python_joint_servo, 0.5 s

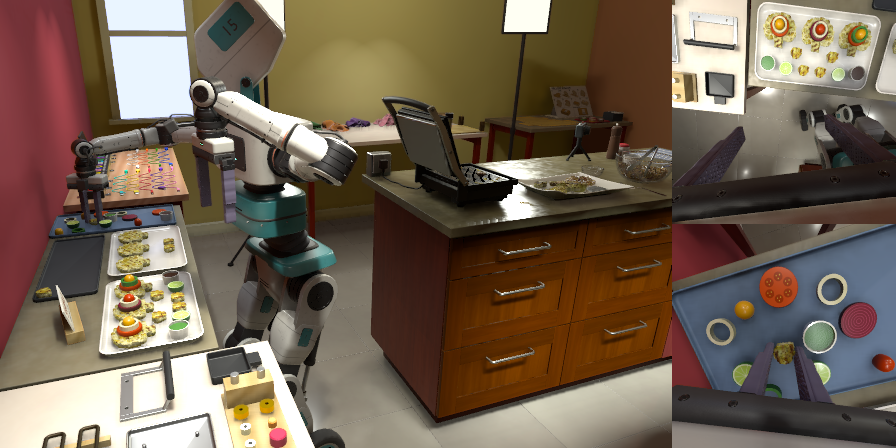R joints 74 73 -78 76 -94 86 -48, 458 -534 22, 0 0 -100, -78 63 0, 33. L joints 127 72 -91 115 -63 115 -131, 330 340 277, 0 0 -100, 0 -100 0, 128. Torso joints 366. Base. Camera 749 1414 648, -54 -77 -34, -82 57 0
right.servo_j([1.292, 1.268, -1.358, 1.334, -1.643, 1.499, -0.835])
right.gripper.move(0.033)
left.servo_j([2.217, 1.258, -1.587, 2.010, -1.105, 2.013, -2.284])
left.gripper.move(0.128)
torso.move(0.366)
base.move(0.000, 0.000, 0.000)

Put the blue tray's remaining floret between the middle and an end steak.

right.servo_j([1.336, 1.280, -1.333, 1.368, -1.643, 1.570, -0.824])
right.gripper.move(0.032)
